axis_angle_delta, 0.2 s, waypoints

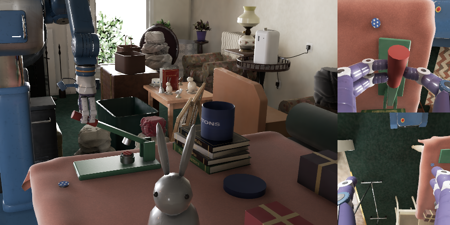R 547 -225 502, 0 0 -100, 0 100 0, 126, tips 0 -75 146, 12 74 147, -12 74 147. L 623 198 174, 0 -5 -100, -100 -1 0, 20, tips 0 22 129, 12 -15 131, -12 -16 130. Camera 1815 -27 572, -88 37 -29, 39 92 1

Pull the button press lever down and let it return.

right position: 0.0 0.1 0.0; rotation: 0.15 -0.99 0.05 0.1
left position: -0.1 -1.2 -3.1; rotation: 1.00 0.01 0.00 7.1; gripper: 0.5; thumb: 0.0 -0.4 -0.2; index: 0.0 0.4 -0.3; middle: 0.0 0.5 -0.2
